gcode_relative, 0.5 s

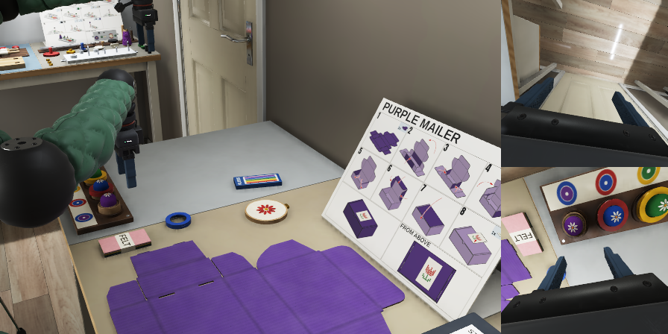R 551 -271 92, 0 0 -100, 0 100 0, 70. L 810 415 233, 0 0 -100, 0 100 0, 110. Base. Camera 321 -1417 647, 39 81 -43, 90 -44 -1

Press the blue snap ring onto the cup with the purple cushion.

T1 G91 G1 X67.6 Y-89.1 Z-6.9
T2 G91 G1 X-0.2 Y-0.6 Z0.5
